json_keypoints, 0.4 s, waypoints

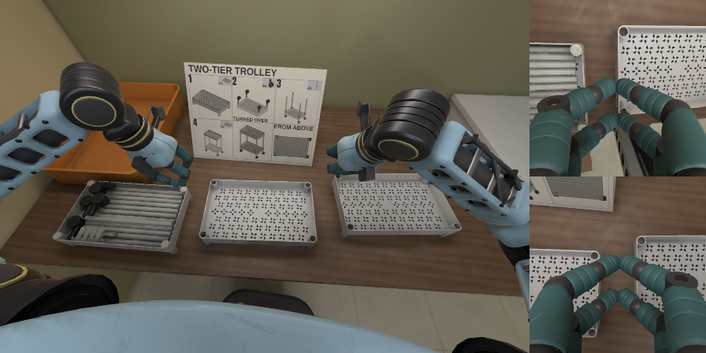R 436 -125 209, 43 6 -90, 15 -99 0, 0, tips 19 -5 130, 19 8 131, -19 7 130, -19 -7 130. L 360 237 199, 12 -16 -98, 8 -98 17, 0, tips 19 5 130, 19 -8 131, -19 -7 130, -19 7 130. Base. Head 8 56. Camera 123 11 590, 55 8 -83, 14 -99 0
{"right": {"points": [384.6, -132.3, 317.8, 434.2, -114.7, 209.5, 437.1, -134.5, 209.4], "thumb": [18.6, -5.1, 130.1], "index": [18.6, 7.9, 130.6], "middle": [-18.6, 6.6, 130.2], "ring": [-18.6, -6.6, 130.2]}, "left": {"points": [345.5, 256.2, 317.0, 360.5, 226.9, 201.1, 358.9, 246.5, 197.7], "thumb": [18.6, 5.0, 130.2], "index": [18.6, -8.2, 130.6], "middle": [-18.6, -6.6, 130.2], "ring": [-18.6, 6.6, 130.2]}, "base": [0.0, 0.0, 0.000], "head": [0.140, 0.977]}

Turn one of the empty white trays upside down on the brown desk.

{"right": {"points": [386.4, -133.2, 233.1, 434.9, -115.7, 124.3, 437.8, -135.7, 124.2], "thumb": [18.6, -3.5, 129.5], "index": [18.6, 5.1, 129.2], "middle": [-18.6, 3.4, 128.7], "ring": [-18.6, -3.4, 128.7]}, "left": {"points": [345.3, 255.5, 233.1, 360.7, 226.1, 117.4, 359.1, 245.7, 113.9], "thumb": [18.6, 3.7, 129.6], "index": [18.6, -4.2, 129.6], "middle": [-18.6, -2.6, 129.3], "ring": [-18.6, 3.4, 128.9]}}
